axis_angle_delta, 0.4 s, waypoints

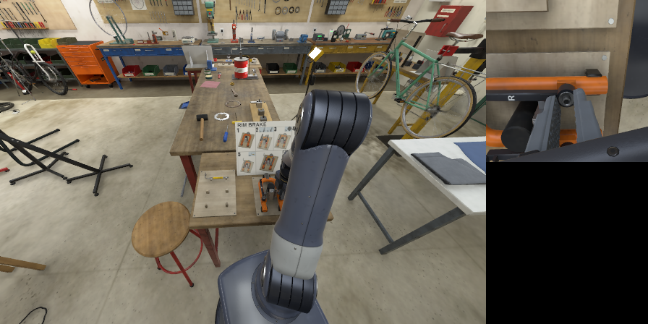R 365 -179 82, 0 1 -100, -100 -2 0, 17. Camera 18 127 726, 67 -22 -71, -31 -95 0

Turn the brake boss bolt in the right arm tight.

position: 0.0 0.0 0.0; rotation: -0.08 -0.19 -0.98 1.0; gripper: 0.0
